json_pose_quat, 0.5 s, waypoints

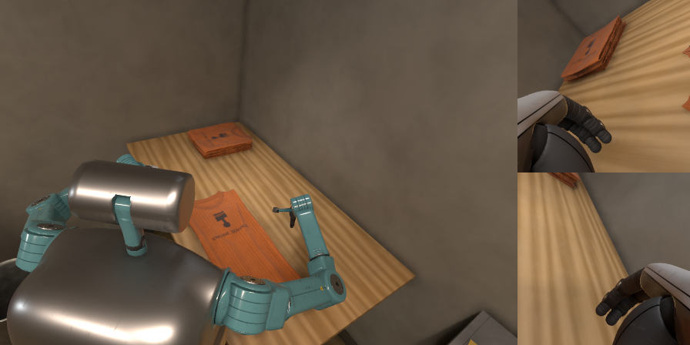R 625 -305 933, 8 0 -100, 100 0 8, 52, tips 15 14 124, 21 80 126, 4 80 125. L 624 310 932, 9 0 -100, -100 -1 -9, 52, tips 15 -13 124, 21 -80 126, 4 -80 125. Base. Camera -264 -284 1788, 80 13 -59, 23 -97 10
{"right": {"position": [0.625, -0.305, 0.933], "rotation": [0.029, 0.706, 0.707, 0.031], "gripper": 0.052, "thumb": [0.015, 0.014, 0.124], "index": [0.021, 0.080, 0.126], "middle": [0.004, 0.080, 0.125]}, "left": {"position": [0.624, 0.310, 0.932], "rotation": [0.031, -0.708, 0.705, -0.031], "gripper": 0.052, "thumb": [0.015, -0.013, 0.124], "index": [0.021, -0.080, 0.126], "middle": [0.004, -0.080, 0.125]}, "base": [0.000, 0.000, 0.000]}

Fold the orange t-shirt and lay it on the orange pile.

{"right": {"position": [0.610, -0.251, 0.920], "rotation": [0.016, 0.555, 0.831, 0.021], "thumb": [0.015, 0.013, 0.124], "index": [0.021, 0.081, 0.126], "middle": [0.005, 0.080, 0.125]}, "left": {"position": [0.549, 0.125, 0.917], "rotation": [0.019, -0.841, 0.541, -0.016], "index": [0.021, -0.081, 0.126]}}
